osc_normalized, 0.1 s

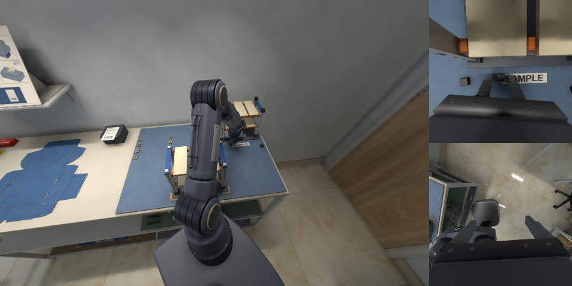R 390 -296 396, 0 0 -100, 0 -100 0, 110. L 470 478 44, 18 25 -95, 81 -59 0, 36. Base. Head 53 49. Camera 20 63 725, 40 53 -75, 80 -61 0

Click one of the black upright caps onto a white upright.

[0.000, 0.000, 0.000, 0.000, 0.000, 0.000, -1.00, -0.001, 0.008, -0.031, 0.011, -0.005, 0.001, 1.00, 0.000, 0.000, 0.000, 0.000, 0.000]
